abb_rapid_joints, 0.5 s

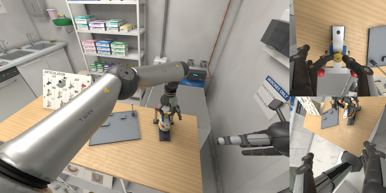R joints 54 75 -17 139 -77 28 -129, 392 -187 364, 20 64 -74, 42 -74 -52, 126, tips 0 -75 145, 23 74 147, 0 74 147, -23 74 147. L joints 99 -8 -122 40 -74 31 59, 663 17 155, -1 1 -100, -14 99 1, 21, tips 0 21 144, 23 -79 145, 0 -18 146, -23 -78 145. Torso joints 857. Base. Camera 138 18 696, 76 19 -62, 24 -97 0
T_ROB_R: MoveAbsJ [53.6,74.6,-17.4,139.4,-77.3,28.3,-128.8], vmax, fine, tool0;
T_ROB_R: g_MoveTo 126.1;
T_ROB_R: Set_thumb [0.0,-75.3,145.1];
T_ROB_R: Set_index [23.0,73.7,146.7];
T_ROB_R: Set_middle [0.0,73.7,146.7];
T_ROB_R: Set_ring [-23.0,73.7,146.7];
T_ROB_L: MoveAbsJ [98.8,-8.4,-122.2,40.5,-74.2,30.8,58.9], vmax, fine, tool0;
T_ROB_L: g_MoveTo 20.9;
T_ROB_L: Set_thumb [0.0,20.6,144.4];
T_ROB_L: Set_index [23.0,-78.5,144.8];
T_ROB_L: Set_middle [0.0,-18.0,146.1];
T_ROB_L: Set_ring [-23.0,-77.7,145.2];
Set_torso [857.3];
Set_base [0.0,0.0,0.0];

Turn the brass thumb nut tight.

T_ROB_R: MoveAbsJ [53.7,74.5,-17.4,139.3,-77.4,28.3,-128.9], vmax, fine, tool0;
T_ROB_L: MoveAbsJ [103.2,-8.3,-132.6,48.3,-62.9,38.6,19.0], vmax, fine, tool0;
T_ROB_L: g_MoveTo 5.9;
T_ROB_L: Set_thumb [0.0,-1.4,135.4];
T_ROB_L: Set_index [23.0,-78.7,144.9];
T_ROB_L: Set_middle [0.0,14.4,129.7];
T_ROB_L: Set_ring [-23.0,-77.2,145.6];
Set_base [0.2,0.0,0.0];
